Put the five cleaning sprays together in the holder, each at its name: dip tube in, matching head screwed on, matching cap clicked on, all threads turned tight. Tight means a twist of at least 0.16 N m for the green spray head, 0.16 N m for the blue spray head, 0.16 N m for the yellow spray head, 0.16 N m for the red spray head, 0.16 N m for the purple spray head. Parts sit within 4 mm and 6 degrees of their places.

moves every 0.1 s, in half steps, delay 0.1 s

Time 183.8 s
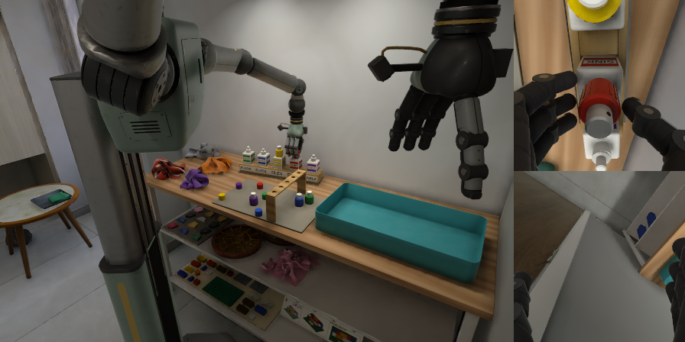C524 R561543345499600501498499600126t500425645i523574647m500574647r477574647e488456327 L544636598500600499535501594043t500531645i523471647m500470647r477471647e483527576

L497496499500390500500
L496498499500390500500
L497498497500390500500
L497498497500390500500
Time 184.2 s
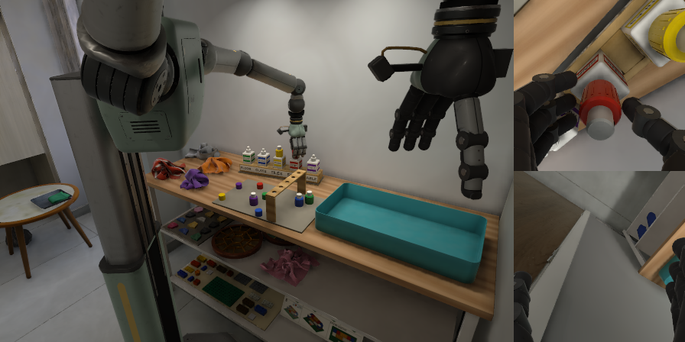C524 R561543345499600501498499600126t500425645i523574647m500574647r477574647e488456327 L544636598500600499455501589043t500531645i523471647m500470647r477471647e482529576

L497498499501390502500
L497496499501388502500
L499496496502390499500e504504499
L497498497502388499500
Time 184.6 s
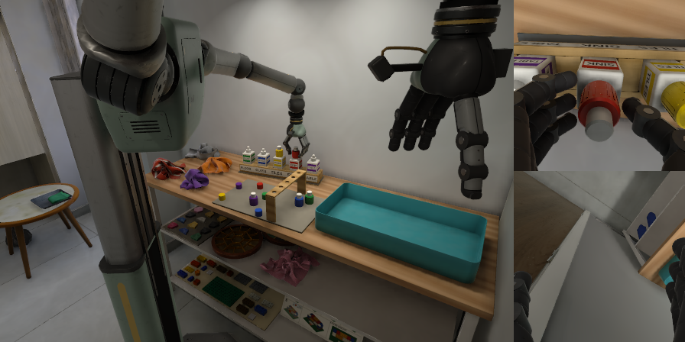C524 R561543345499600501498499600126t500425645i523574647m500574647r477574647e488456327 L544636598500600499404500527043t500531645i523471647m500470647r477471647e481531576

L497496497500390500500
L497498497500388500500
L499498498502392499500t500499500i500502500m500502500r500502500
L497498497500406500500t500496500i500505500m500505500r500505500
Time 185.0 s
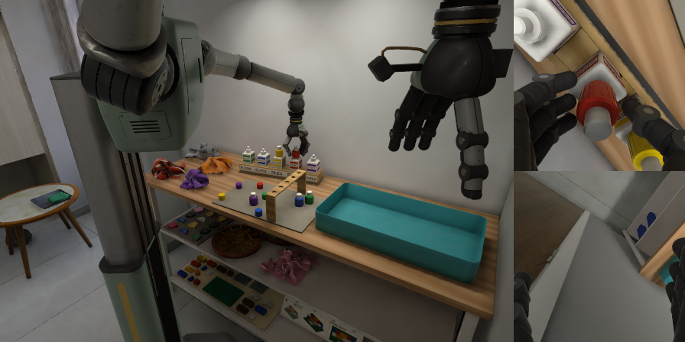C524 R561543345499600501498499600126t500425645i523574647m500574647r477574647e488456327 L544636598500600499414500448043t500531645i523471647m500470647r477471647e480533575

L497498497500426500500m500505500r500505500
L497498497500458500500t500496500i500505500m500505500r500505500
L496498495500490500500t500496500i500504500m500505500r500504500
L497496497500528500500t500496500r500503500
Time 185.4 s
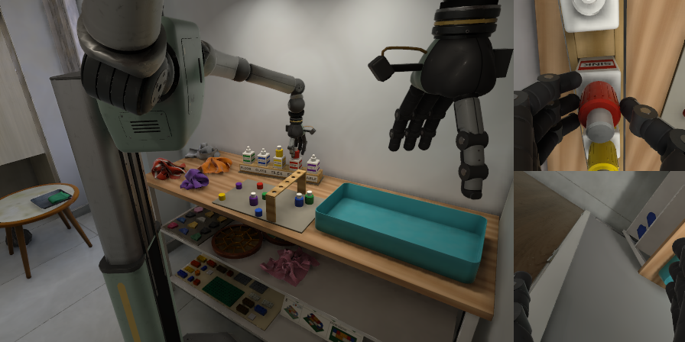C524 R561543345499600501498499600126t500425645i523574647m500574647r477574647e488456327 L544636597500600498445499416035t500528645i523476647m500475647r477476647e480534575

L495496497500558500500t500498500i500500501m500501500r500501500
L496498499500584500500t500495498i500502499m500504498r500502499e506488498
L496498499499602498500t500489496i500505498m500507497r500505498
L498496501499610498500t500485495i500508497m500510497r500507498
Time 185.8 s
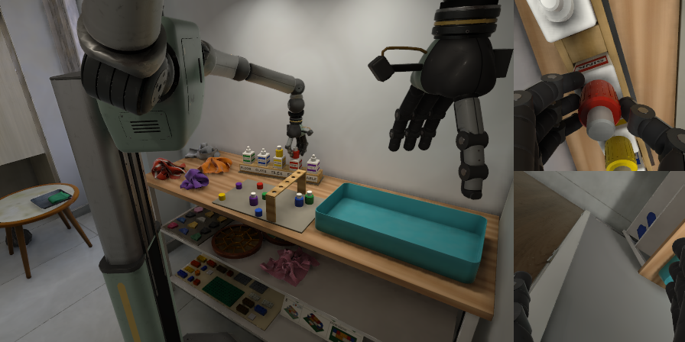C524 R561543345499600501498499600126t500425645i523574647m500574647r477574647e488456327 L543636597500600499413499451032t500525644i523478646m500475647r477479646e480532576

L498498501500610500500t500487496
L498498501500610500500i500505499m500513497r500505499
L497498499500610500500m500516496r500504499
L498496501500610500500t500489497i500503500m500517496
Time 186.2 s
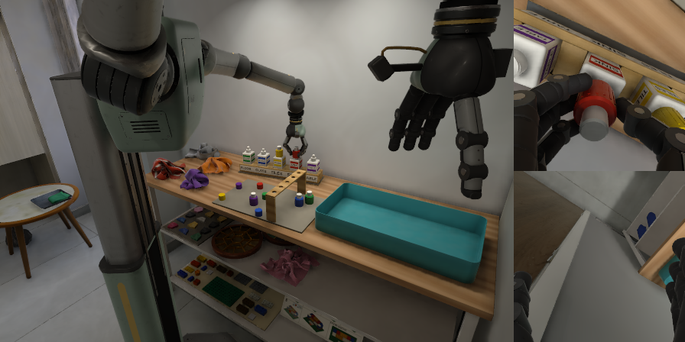C524 R561543345499600501498499600126t500425645i523574647m500574647r477574647e488456327 L543636598500600499402500521030t500521643i523485644m500474647r477485645e481531576

L500496500500612500500
L500496500499610498500t500490497e512486498
L499498498499612498500t500492498i500501500m500512497r500499501
L499496498500610500500t500495498i500499500m500511497r500498501
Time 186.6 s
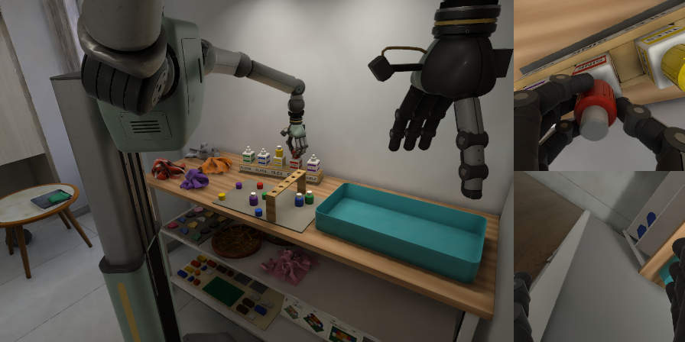C524 R561543345499600501498499600126t500425645i523574647m500574647r477574647e488456327 L544636598500600499449501586030t500521644i523486645m500474647r477487644e482529576

L499498496500612500500t500497500i500498501m500509498r500497502
L501498497500612500500t500498500i500497501m500508498r500496501
L501498497500612500500t500499500i500497501
L499496496500610500500t500499500i500497501
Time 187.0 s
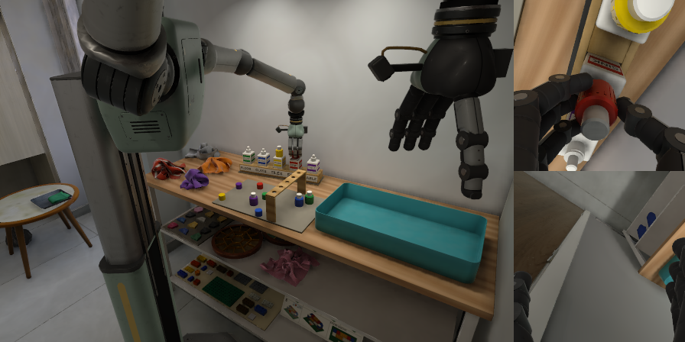C524 R561543345499600501498499600126t500425645i523574647m500574647r477574647e488456327 L544636598500600499529501596031t500523644i523484645m500474647r477485646e483527575

L499496496499612498500t500499500m500507499r500498501
L499498496499610498500m500508498
L499498496500610500500t500497499m500508498e517488495
L499496496500610500500m500506498
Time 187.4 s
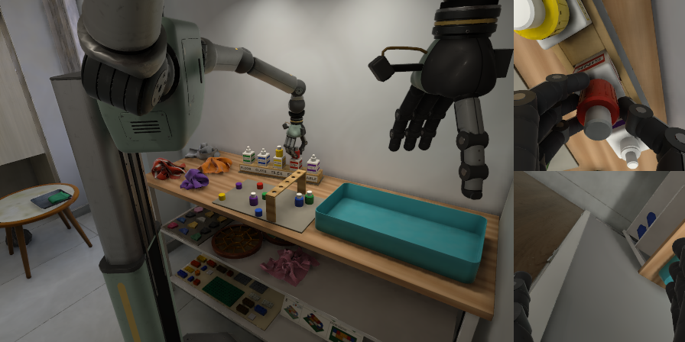C524 R561543345499600501498499600126t500425645i523574647m500574647r477574647e488456327 L544637598500600499594500534031t500524645i523482646m500475647r477482646e485525575

L500496494500608500500
L498498494500594500500t500498500
L497498497500574500500m500505499
L497496499499542498500t500499500m500502500
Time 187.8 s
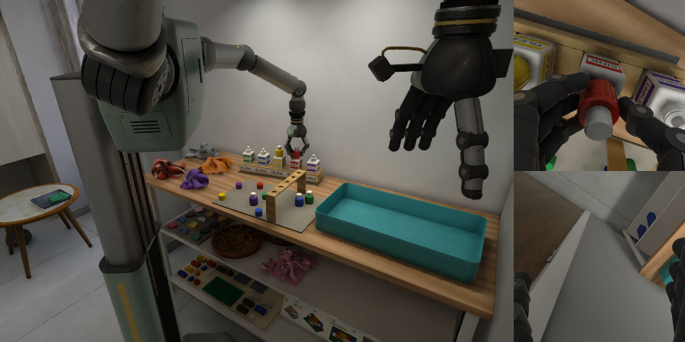C524 R561543345499600501498499600126t500425645i523574647m500574647r477574647e488456327 L545636597500600499593500462032t500525645i523482646m500475647r477482647e486523575

Lt500500499m500499500
L497496499500502500500t500501500i500499500r500499500
Li500498500m500499500r500498500
Lt500502500m500499500
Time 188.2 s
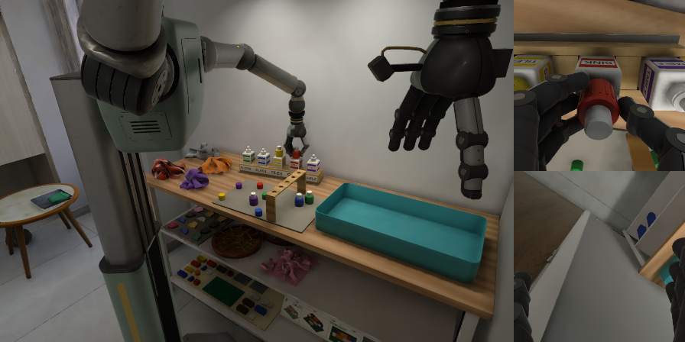C524 R561543345499600501498499600126t500425645i523574647m500574647r477574647e488456327 L544636597500600499587499451034t500525645i523481646m500474647r477481647e486523575

Lt500503500i500496500m500497500r500496500
Lt500506500i500491500m500494500r500491500
Lt500505500m500496499r500491500
Lt500503500i500493500
